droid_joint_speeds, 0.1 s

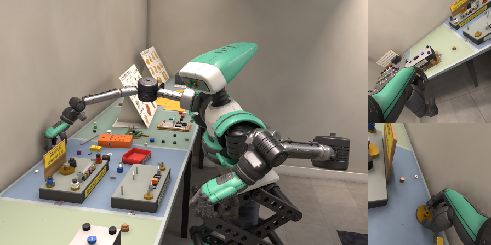R joints 118 31 -109 60 104 -46 1, 751 -168 25, 0 1 -100, 90 44 0, 21, tips 14 23 125, 24 59 126, 7 58 125, -10 40 66, -22 39 59. L joints 95 136 -63 105 126 -74 -36, 283 580 167, 1 0 -100, -99 16 -1, 23, tips 16 -20 107, 17 -73 108, 6 -43 74, -10 -40 66, -22 -39 60. Torso joints 116. Base. Camera 509 1290 663, -19 -93 -33, -98 18 5

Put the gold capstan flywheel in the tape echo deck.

[0.01, 0.01, 0.00, 0.01, 0.00, 0.00, 0.01, 0.85, 0.005, 0.023, -0.006, 0.002, 0.026, -0.007, 0.000, 0.027, 0.002, 0.000, 0.000, 0.000, 0.000, 0.000, 0.000, 0.00, 0.01, 0.00, 0.01, 0.00, 0.00, 0.00, 0.76, 0.000, 0.000, 0.000, 0.000, 0.000, 0.000, 0.000, 0.000, 0.000, 0.000, 0.000, 0.000, 0.000, 0.000, 0.000, 0.000, 0.000, 0.000, 0.00]
